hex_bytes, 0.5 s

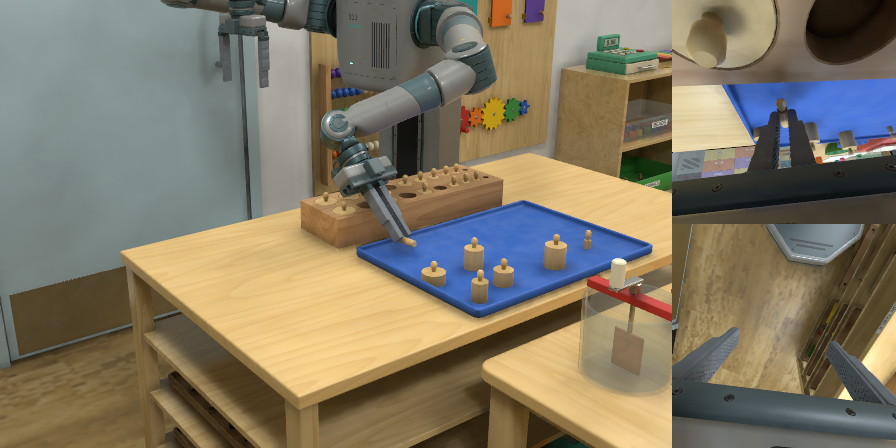R -242 414 2172, 0 100 0, 76 0 -66, 128. L 123 620 1580, 48 71 -51, 72 0 69, 12. Base. Camera 1432, 0 35 94, 100 1 0

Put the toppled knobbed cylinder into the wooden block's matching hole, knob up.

8008008008008008000007F480D7F2800800800FFF800800800
